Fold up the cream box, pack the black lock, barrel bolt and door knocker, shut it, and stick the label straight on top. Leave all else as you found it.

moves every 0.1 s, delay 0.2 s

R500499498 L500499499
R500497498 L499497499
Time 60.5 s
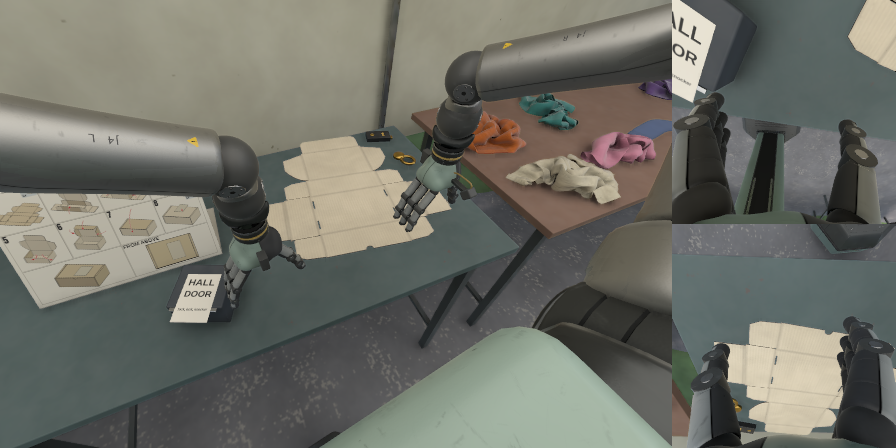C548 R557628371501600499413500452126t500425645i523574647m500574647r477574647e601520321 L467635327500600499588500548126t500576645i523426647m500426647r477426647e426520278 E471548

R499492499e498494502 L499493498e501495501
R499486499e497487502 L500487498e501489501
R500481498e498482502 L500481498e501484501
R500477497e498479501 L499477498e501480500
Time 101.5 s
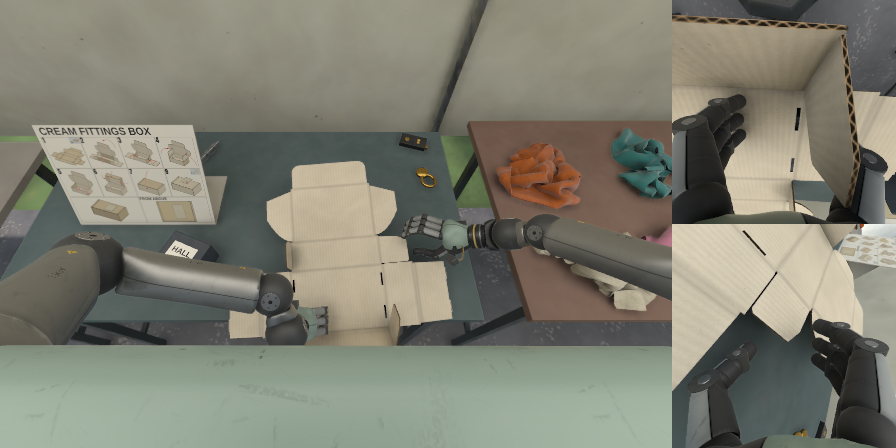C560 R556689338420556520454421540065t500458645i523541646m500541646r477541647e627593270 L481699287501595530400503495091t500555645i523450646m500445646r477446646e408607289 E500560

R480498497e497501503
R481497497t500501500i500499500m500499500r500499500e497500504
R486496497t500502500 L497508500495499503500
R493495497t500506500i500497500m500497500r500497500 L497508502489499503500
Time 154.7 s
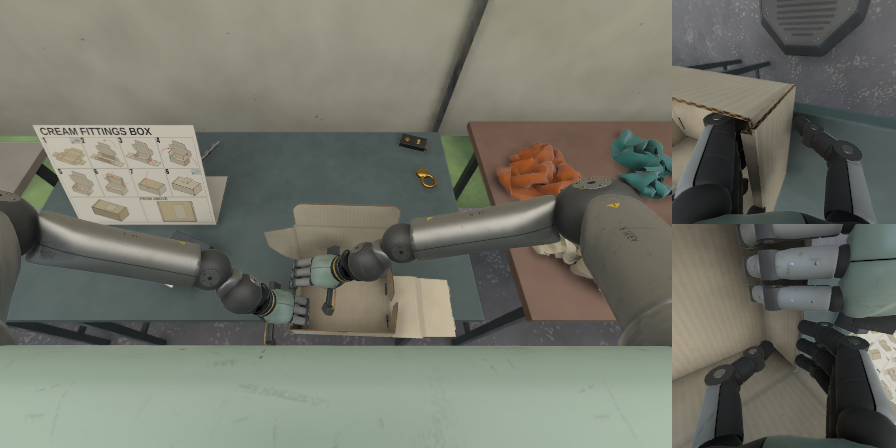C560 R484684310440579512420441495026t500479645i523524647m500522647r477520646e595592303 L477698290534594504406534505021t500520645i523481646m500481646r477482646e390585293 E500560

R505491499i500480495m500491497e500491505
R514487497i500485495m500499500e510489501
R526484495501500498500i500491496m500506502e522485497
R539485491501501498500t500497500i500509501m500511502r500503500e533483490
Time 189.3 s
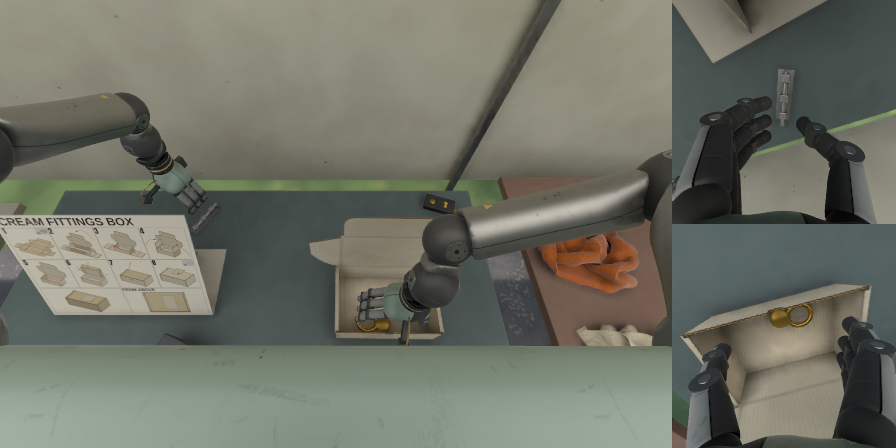C560 R536673285489599501402489514124t500427645i523571647m500570647r477571647e612575300 L399680365503600498412504547028t500524645i523478647m500478647r477478646e396564304 E500560

R567497499501484498500t500508500i500489500m500489500r500489500e549475445 L502528499
R560498499501485498500t500506500i500489500m500489500r500489500e539479447 L501522498
R559498501500486498500t500506500i500489500m500489500r500489500e532481447 L499517498
R559499502500486498500t500506499i500489500m500495500r500489500e524482450 L499511499t500498500i500502500m500502500r500501500
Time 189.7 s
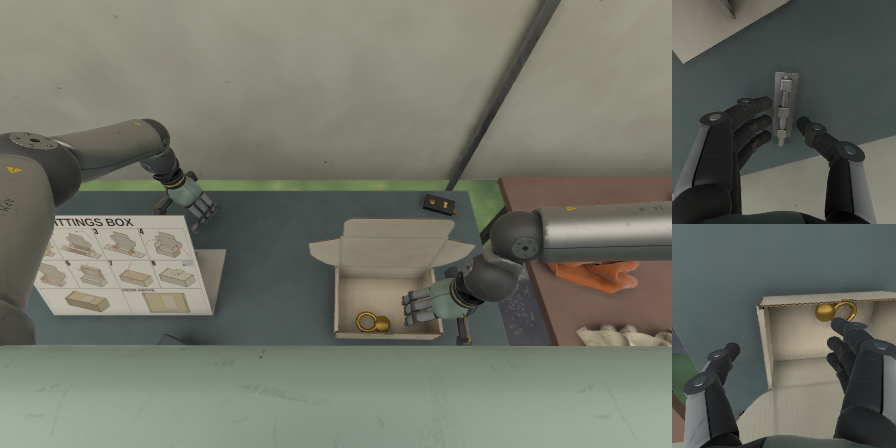C560 R561672285491600500401491494101t500439645i523559647m500557647r477559647e633565279 L399695366503600498412504547028t500524645i523478647m500478647r477478646e405577306 E500560

R555500508501486498500t500507499i500495500m500495500r500495500 L499506499t500495500i500505500m500505500r500505500
R548499515501486498500t500508499i500496500m500496500r500496500 Lt500495500i500505500m500505500
R541499525500487498500t500504500i500499500m500499500r500499500 Lt500495500i500505500m500505500r500505500
R531499534501488498500i500496500m500497500r500496500 Lt500495500i500505500m500506500r500505500
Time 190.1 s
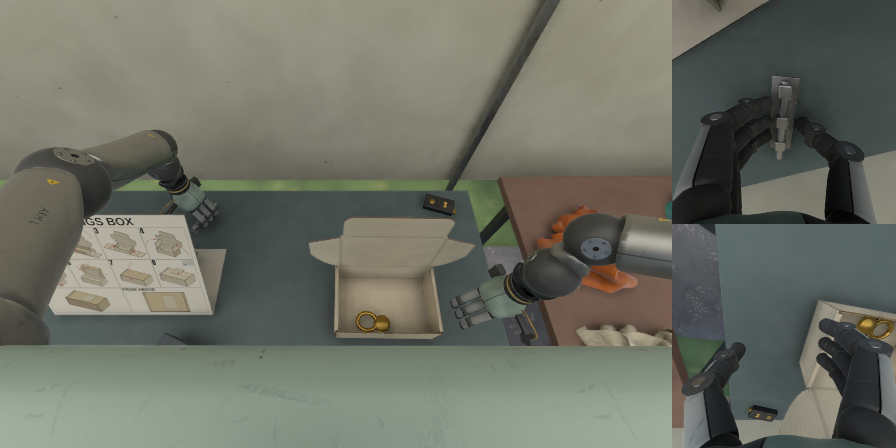C560 R586671288493600499404493473085t500445645i523547647m500548647r477547647e644558258 L399700367503600498412503547025t500522645i523480647m500480647r477480647e410583307 E500560

R520499544501488498500t500499500i500499500m500499500r500499500 Lt500495500i500505500m500506500r500505500
R513499552501487498500t500503500i500499500 Lt500495500i500506500m500506500r500505500
R507499558501486498500i500499500m500499500r500499500e483501545 Lt500497500i500506500m500506500r500505500
R503499560501485497500t500509500i500496500m500496500r500496500e479499548 Lt500500499i500506500m500507500r500501500
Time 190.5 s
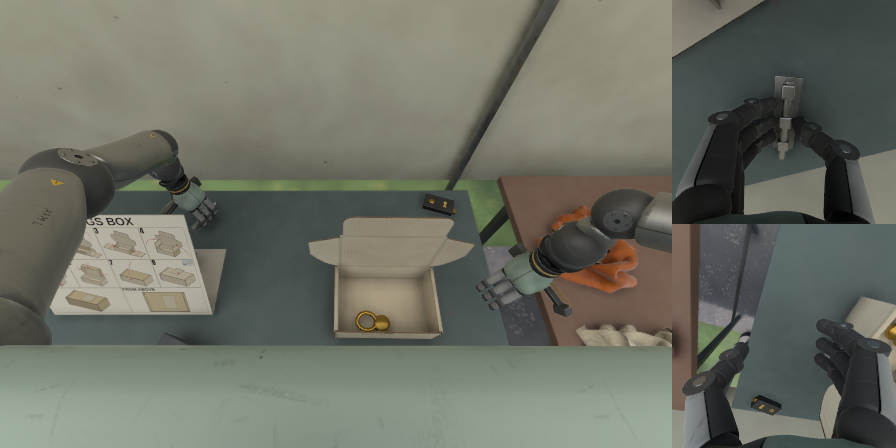C560 R601672305496600498412496453078t500449645i523544647m500545647r477544647e643557262 L399700367503600498412503547015t500518645i523485647m500485647r477486647e411583307 E500560

R502498562502485497500t500503500i500500499m500499500r500501500e476499547 Li500501499m500507499
R502498562502485498500t500504500i500499500m500499500r500499500 Lt500499499m500508499
R503499561501485498500t500499500i500502500m500502500r500502500 Lt500496499i500503499m500504499r500502500
R502499561502485498500t500499500 L499501497t500489496i500507498m500506497r500505498
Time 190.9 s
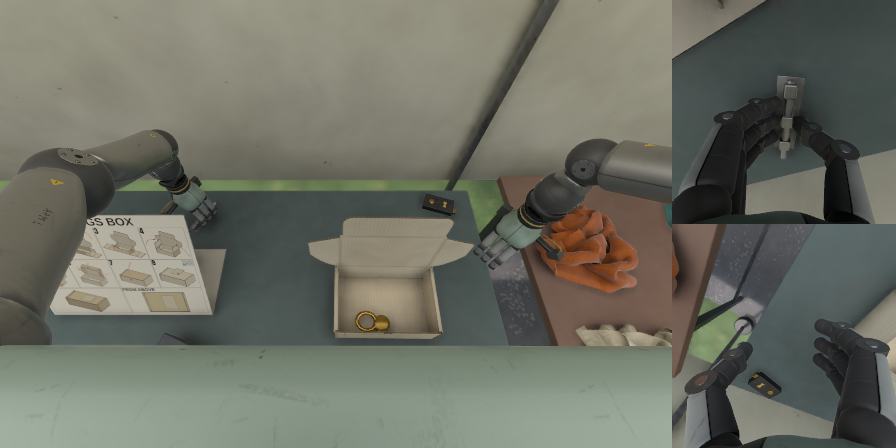C560 R604672332499600499425499434071t500454645i523543646m500543647r477543647e633557282 L399700367503600498412504547014t500520645i523488647m500488648r477487647e410583307 E500560

R501499560502486499500t500499500 L499496498t500483494i500509497m500509496r500508497
R501498557502486499500 L498488498t500482493i500510496m500510496r500508497
R498498551502487499500 L499476498
R492498542502488498500 L500467497
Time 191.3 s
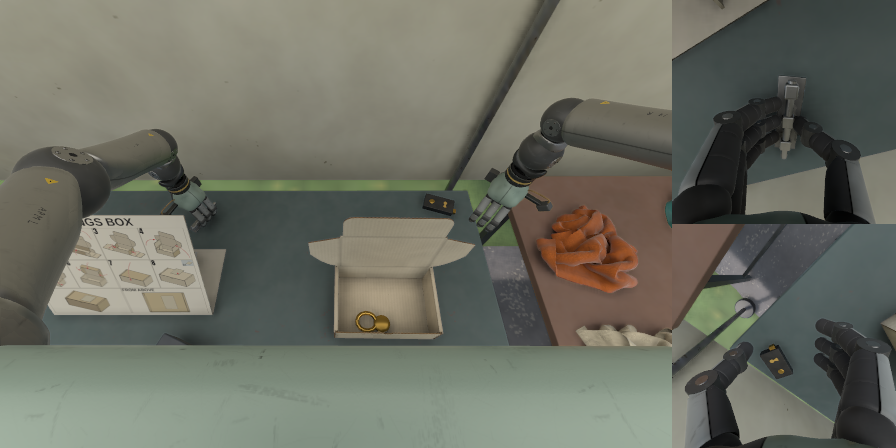C560 R605672355500600501439500421073t500454645i523544647m500544647r477544647e622558295 L399700366503600498412504548012t500519645i523489647m500489647r477488647e409582306 E500560

R474500530503488498500 L500462496
R457502519503488499500e465505520 L500463497
R456509508502489499500e470505515 L501476498
R464513502502491499500 L501491499
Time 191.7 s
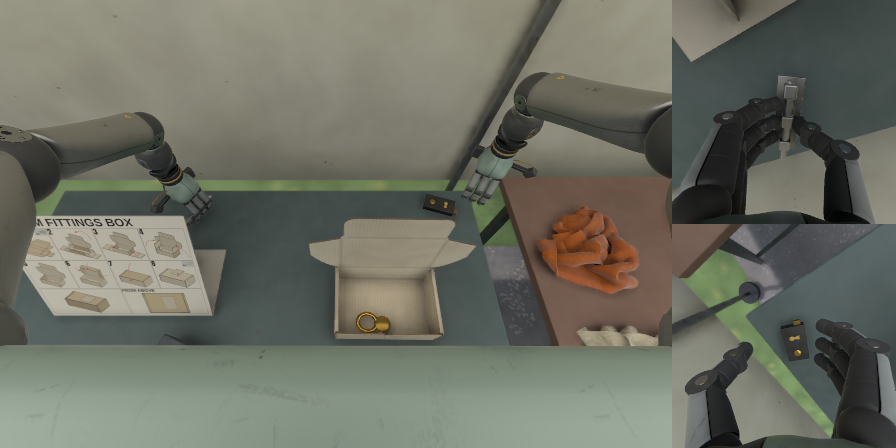C561 R601672374501600503456503410073t500454645i523544647m500544647r477544647e605561307 L399688365503600498412503547012t500518645i523488647m500488648r477488647e399570304 E500560

R480510499501494500500
hold
hold
L501498497
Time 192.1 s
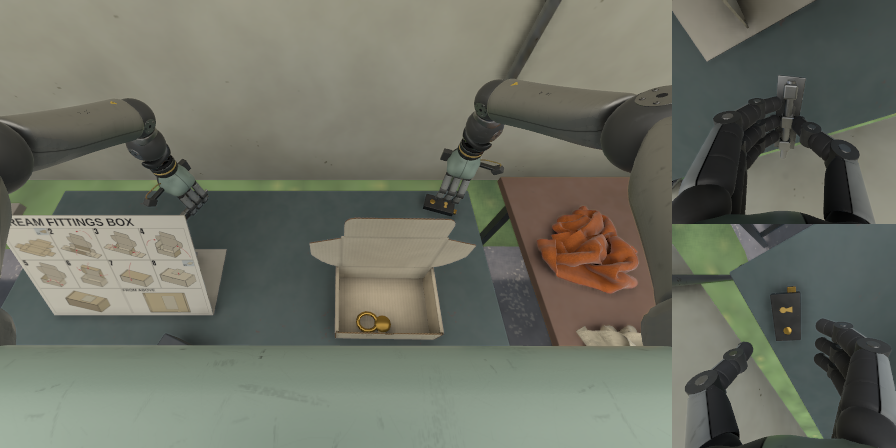C561 R585676378502600505469505405073t500454645i523544647m500545647r477544647e597563311 L399682366503600498412504547012t500518645i523488647m500488648r477488647e397566304 E500560

hold
R500499498
hold
R500508499t500501500m500499500r500499500 L509498499500502500500
